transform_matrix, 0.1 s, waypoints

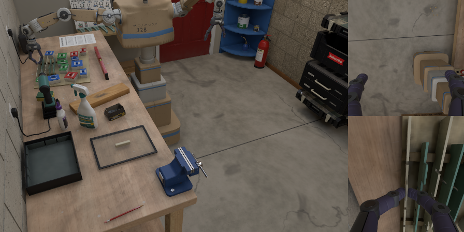R -25 -819 936, 9 -1 -100, 13 99 0, 0, tips 0 -7 146, 0 8 146. L 439 356 1149, 0 0 -100, 0 -100 0, 126, tips 0 75 146, 0 -74 147. Base. Camera 2055 -636 1965, -71 31 -63, 38 92 2
right matrix: -0.988 0.126 0.086 -0.025 0.126 0.992 -0.010 -0.819 -0.087 0.001 -0.996 0.936; gripper: 0.000; thumb: 0.000 -0.007 0.146; index: 0.000 0.008 0.146
left matrix: 1.000 0.000 -0.003 0.439 0.000 -1.000 0.001 0.356 -0.003 -0.001 -1.000 1.149; gripper: 0.126; thumb: 0.000 0.075 0.146; index: 0.000 -0.074 0.147
base: 0.000 0.000 0.000

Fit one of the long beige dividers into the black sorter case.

right matrix: -0.987 0.135 0.087 -0.025 0.135 0.991 -0.012 -0.819 -0.087 0.000 -0.996 0.947; thumb: 0.000 0.014 0.132; index: 0.000 -0.026 0.125
left matrix: 1.000 0.000 -0.001 0.439 0.000 -1.000 -0.001 0.356 -0.001 0.001 -1.000 1.149
base: 0.000 0.000 0.001
